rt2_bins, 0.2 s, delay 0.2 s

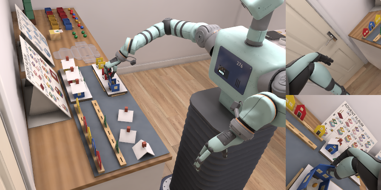R 455 -436 104, 9 -1 -100, 99 -13 9, 0, tips 13 33 104, 14 44 106, 6 37 54. L 405 315 285, 0 0 -100, -100 0 0, 81, tips 13 10 103, 18 -89 104, 3 -90 105. Base. Camera 813 634 849, -37 -70 -60, -91 41 8

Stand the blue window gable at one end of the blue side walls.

0 128 128 124 128 128 128 255 128 128 128 128 128 128 128 128 128 128 128 128 128 128 128 0 128 128 128 128 128 128 128 128 128 128 128 128
